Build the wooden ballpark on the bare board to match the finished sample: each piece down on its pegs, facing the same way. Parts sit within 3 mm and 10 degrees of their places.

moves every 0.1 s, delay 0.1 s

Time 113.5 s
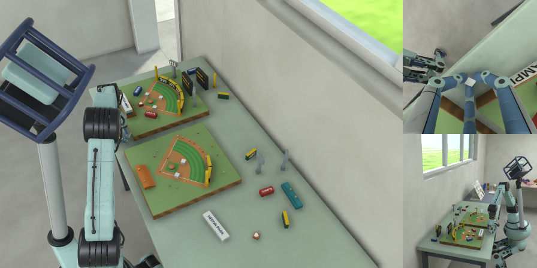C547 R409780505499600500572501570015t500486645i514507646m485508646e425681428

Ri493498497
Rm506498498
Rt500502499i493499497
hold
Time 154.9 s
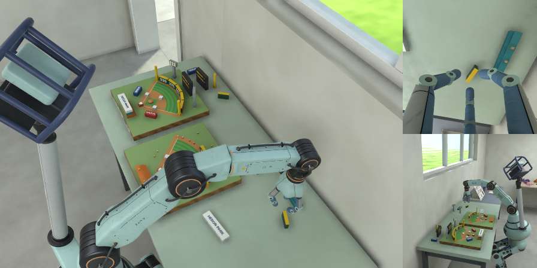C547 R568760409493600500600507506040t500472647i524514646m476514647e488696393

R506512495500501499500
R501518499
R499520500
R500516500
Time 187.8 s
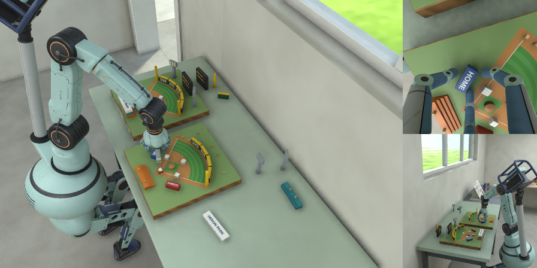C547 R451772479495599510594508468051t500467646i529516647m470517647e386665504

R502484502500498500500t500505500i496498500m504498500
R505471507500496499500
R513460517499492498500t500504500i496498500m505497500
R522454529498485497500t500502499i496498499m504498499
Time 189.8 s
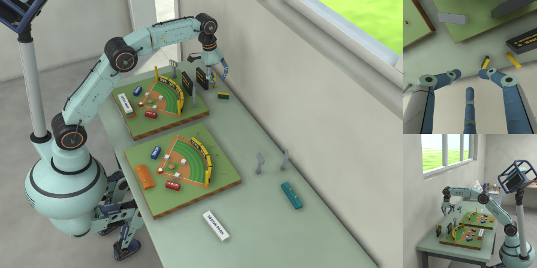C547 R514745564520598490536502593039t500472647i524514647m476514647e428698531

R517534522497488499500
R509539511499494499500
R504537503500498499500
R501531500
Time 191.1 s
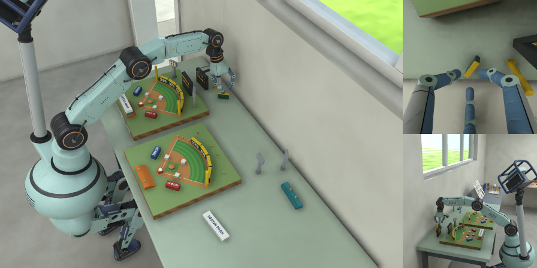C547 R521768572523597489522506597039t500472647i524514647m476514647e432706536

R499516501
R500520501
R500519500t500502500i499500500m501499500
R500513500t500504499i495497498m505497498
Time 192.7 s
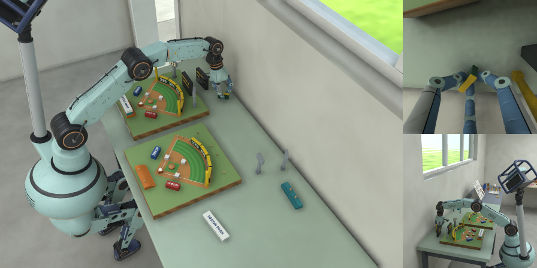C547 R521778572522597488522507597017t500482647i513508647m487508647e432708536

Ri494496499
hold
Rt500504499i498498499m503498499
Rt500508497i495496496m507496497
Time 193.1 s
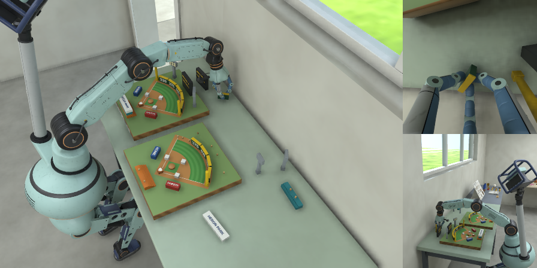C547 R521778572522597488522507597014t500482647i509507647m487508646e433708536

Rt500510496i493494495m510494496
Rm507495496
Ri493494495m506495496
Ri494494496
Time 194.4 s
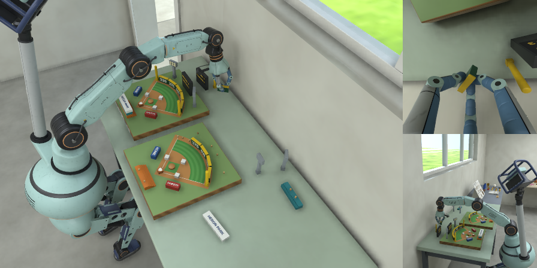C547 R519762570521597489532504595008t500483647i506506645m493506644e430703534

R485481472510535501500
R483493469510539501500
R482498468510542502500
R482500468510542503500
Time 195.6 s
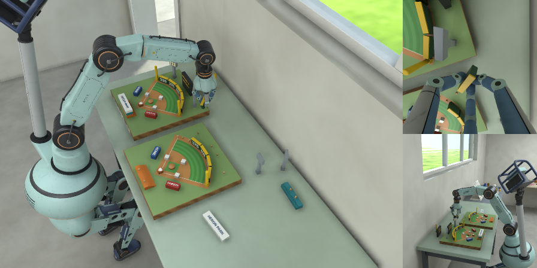C547 R497755531500600505585503447008t500483647i506506645m493506644e413677511

R483500469502541508500
R483500468501542509500
R482500468501542510500
R483500468500541510500
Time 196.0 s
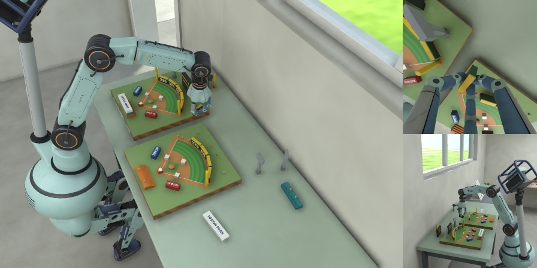C547 R488755516492599512530514406008t500483647i506506645m493506644e409674506

R483500468499541511500
R483500470498540511500
R484500471497538511500
R487502476497530510500
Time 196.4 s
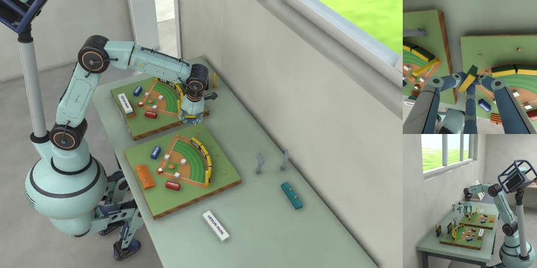C547 R481755503485597518468512406008t500483647i506506645m493506644e407673502

R491505483498522508500
R494512490499513504500
R497519496499505502500
R499524499
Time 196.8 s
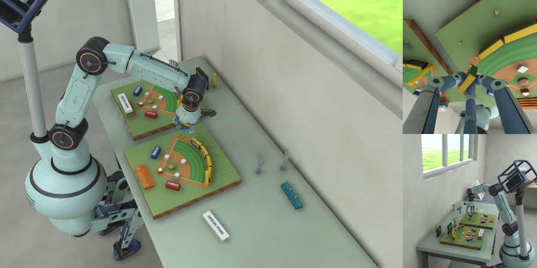C547 R478760498482596520447507415008t500483647i506506645m493506644e408673501

R501524500
R500517500
R500508500
R500503500
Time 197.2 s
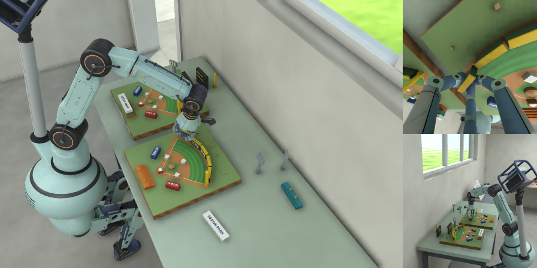C547 R478767498481596519448507415008t500483647i506506645m493506644e411675501

hold
R500501500
hold
hold
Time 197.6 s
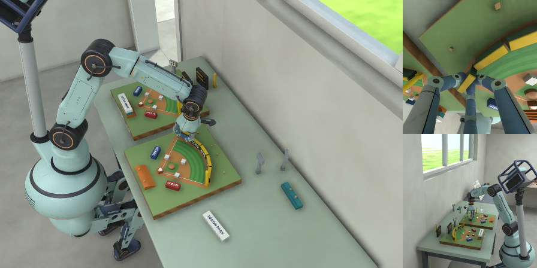C547 R478768498481596519448507415008t500483647i506506645m493506644e411675501

hold
R500500500501500498500
R500501500501500497500
R501502500501500497500
R501502500
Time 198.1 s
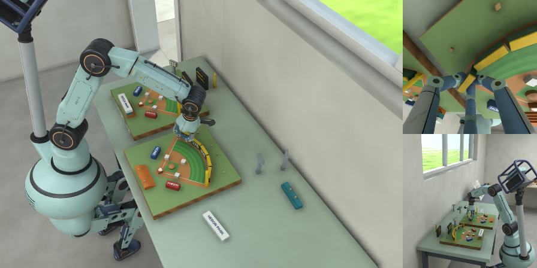C547 R478768498484597520448510415008t500483647i506506645m493506644e410674501

R501502500
R500503500500500499500
R500503500
R499503500
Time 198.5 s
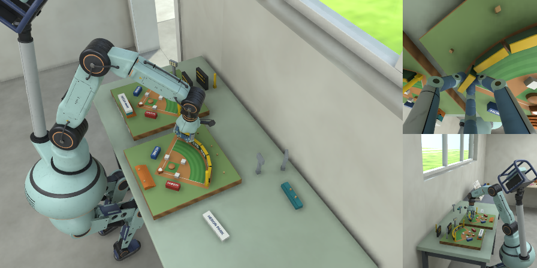C547 R478769498486597521448510415008t500483647i506506645m493506644e410674501

R500503500
R500503500
R500503500
R500503500
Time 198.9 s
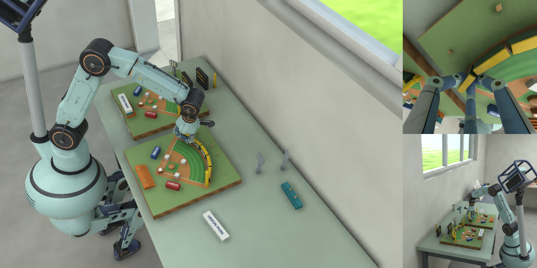C547 R478771498486597521448510415008t500483647i506506645m493506644e410674501

R500502500
hold
hold
Rt500507497i496495497m503496498
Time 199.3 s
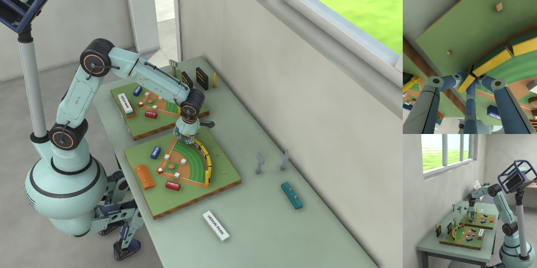C547 R478771498486597521448510415008t500483647i506507645m493507644e410674501

Rt500502499i499498499m501499499
R500499500t500499500i501501500m499501500
Rt500497500i503502500m497502500
Rt500495500i504502500m495502500
Rt500489500i515507501m487506502
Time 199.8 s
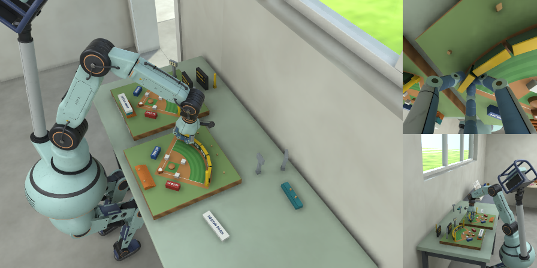C547 R478771498486597521448510415017t500478647i510509645m489509644e410674501

Rt500493500i514505501m488505502
Rt500497499
Ri505501501m496501501
Rt500501500m498500501
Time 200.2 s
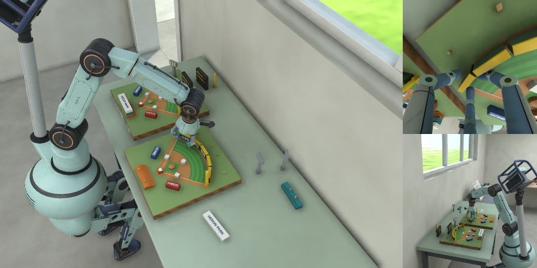C547 R478771498486597521448510415037t500473646i522513646m478513647e410674501

hold
Rm499500500
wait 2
R500496500
R500490500t500496500i504502500m496502500
R500477501500499500500
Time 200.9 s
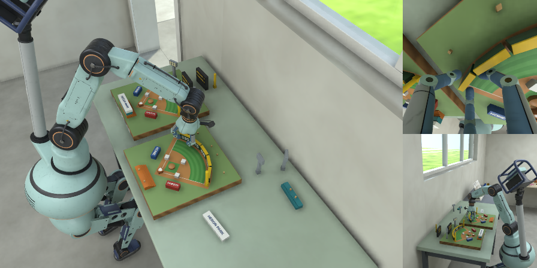C547 R478769498486597521448510415039t500473647i523514647m476513647e409674501

R501465503500497499500m497502500
R503456512500491497500
R504453523500483495500
R506461537500473493500
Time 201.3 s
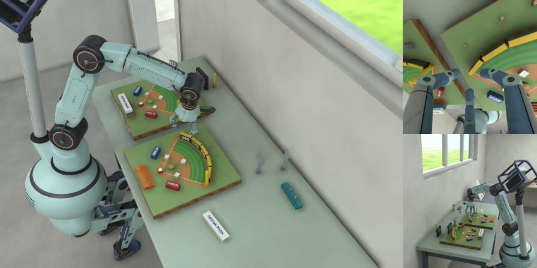C547 R479752503487597519461512409045t500470647i527515647m474515647e404671503

R509470549499464490500
R510483555498459489500
R510493557498457490500
R511499559497456491500
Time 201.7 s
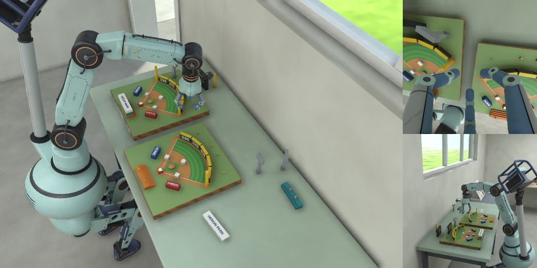C547 R484743528494599508528510405045t500469647i527515647m474515647e402671509

R511501558496456492500
R511500559495456492500
R510500557495457493500
R510501558494456494500
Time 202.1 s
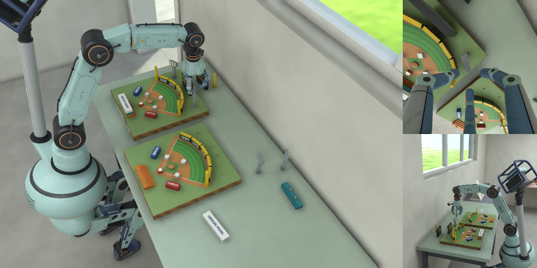C547 R489743553503600499581497442045t500469647i527515647m474515647e407676517

R510501559493455494500
R511500559492455495500
R510500557492457496500
R510501555491458496500
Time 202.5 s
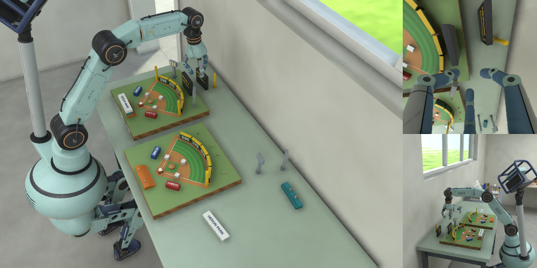C547 R493743578513599491599487506045t500469647i527515647m474515647e415686530

R509501554490459497500
R508503545491467498500
R506506532493476499500
R504512518496486501500
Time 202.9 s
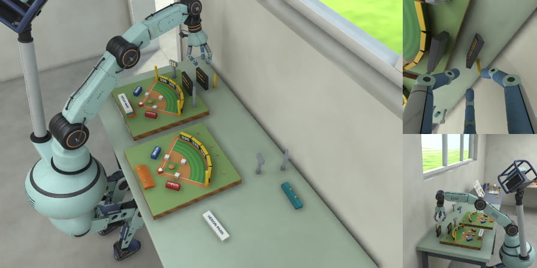C547 R496744594520597487588489547045t500469647i527515647m474515647e421702546

R502519508497494501500
R501524502498499502500
R500524500498500502500
R501517500499501502500
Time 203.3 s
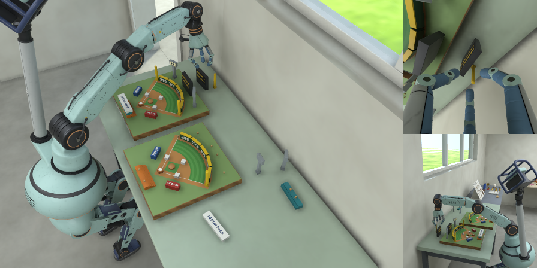C547 R497754596518597484585493552045t500469647i527515647m474515647e423707548

R500509500499501502500
hold
R500501500
hold
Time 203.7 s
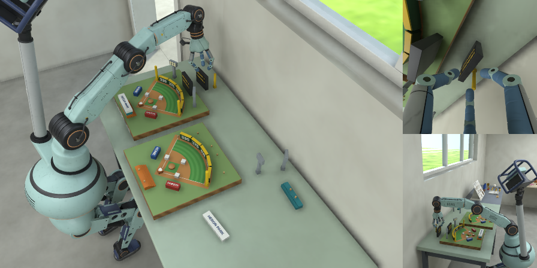C547 R497756596516597483586495551045t500469647i527515647m474515647e424709549

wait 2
R500502500
R500505500500499501500
R500511500
R500517500
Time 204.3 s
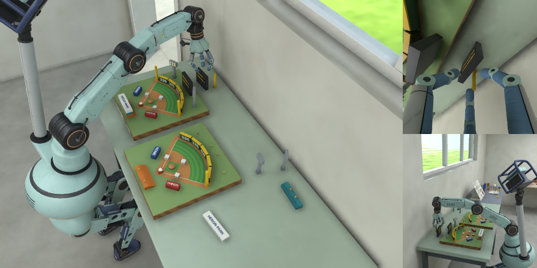C547 R497759596515597483585496552045t500469647i527515647m474515647e424709549

R499519500
R499518500t500504500i496498500m504498500
R500513500t500504499i495497499m505497499
R500508500t500503500i497498500m503498500
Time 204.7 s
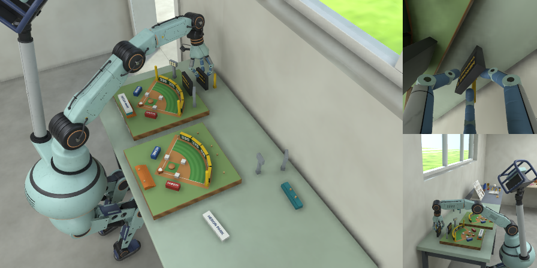C547 R497766596515597483585496552038t500473646i523513646m477513646e423707548

R500503500t500503499i496498499m504498499
Rt500499500i500501500m499500500
Rt500504500i496498500m504498500
hold
hold
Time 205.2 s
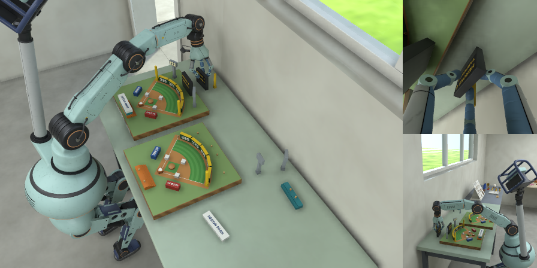C547 R497766596516597483585496552033t500475646i521512646m479512646e423707548

Rt500504500i496498500m504498500
Rt500504500i496498500m504498500
Rt500504500i496498500m504498500
Rt500499500i496497500m504497500
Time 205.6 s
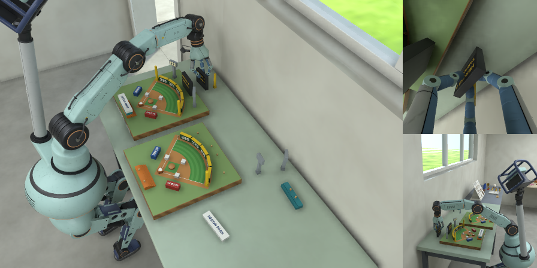C547 R497766596516597483585496552023t500480647i516510647m484510647e423707548

Rt500499500i501499500m504497500
Rm504497500
Rt500505498i496497498m503498498
Rt500509497i490494496m506495496
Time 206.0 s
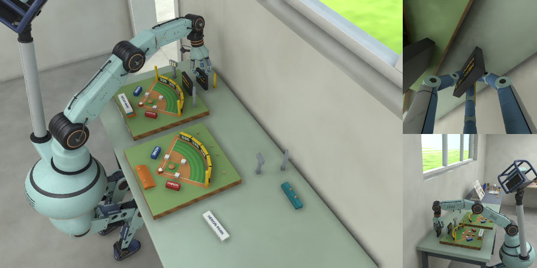C547 R497766596516597483585496552021t500478647i516509647m487508647e423707548

Rt500512495i487492493m509493493
Ri491493495m508493495
R500500500t500512495i496493497m506493496
Rt500511496i495494497m506494497
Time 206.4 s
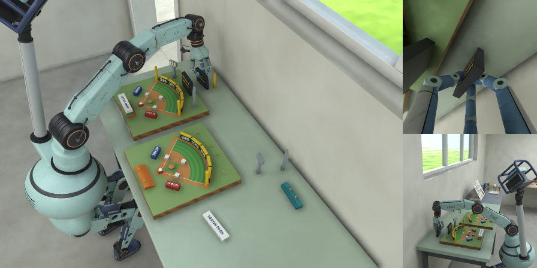C547 R497766596515597483585496552012t500480646i507507644m492507644e423707548

Rm505494496
hold
hold
R500496500
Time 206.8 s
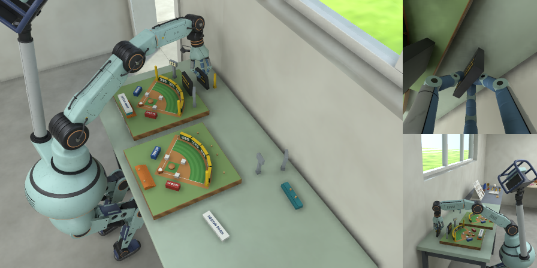C547 R497766596516597483585496552011t500480647i507507644m493507644e423707548

R500490500
R500477499
R500466495
R502464484500500501500
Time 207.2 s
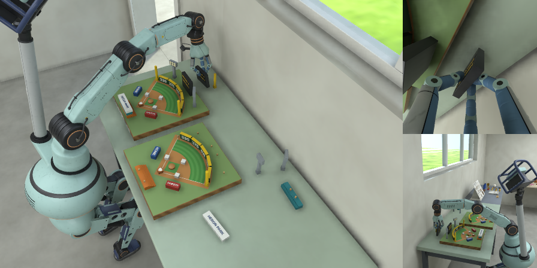C547 R497757595516597483585495552011t500480647i507507644m493507643e423707548

R503471471500501501500
R505483456499502501500
R506492444
R506498438499502501500
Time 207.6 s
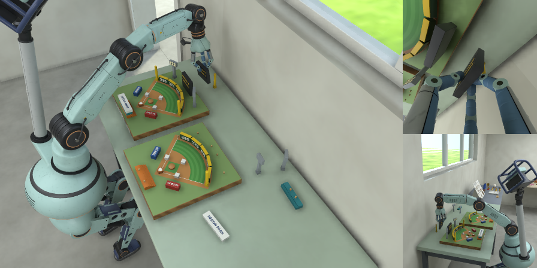C547 R498749581514597482586497551011t500480647i507507644m493507643e421695537

R506499436
R507500435499502501500
R507499435499502501500
R507499435499502501500
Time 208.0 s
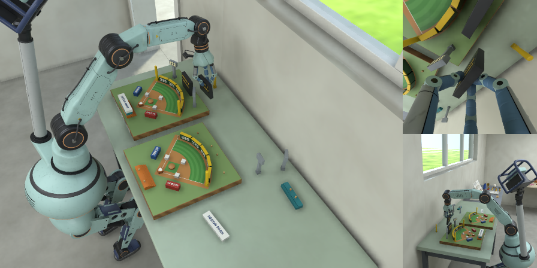C547 R502749550512597481588498548011t500480647i507507644m493507643e416684523

R506499435499502501500
R506500435499503501500
R507500436
R507500436499502501500
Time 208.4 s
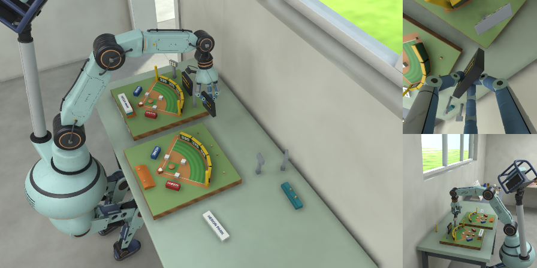C547 R504749521510598481589500546011t500480647i507507644m493507643e414679514

R507499436498502501500
R507499437498502501500
R506500441499502501500
R505500451499502500500
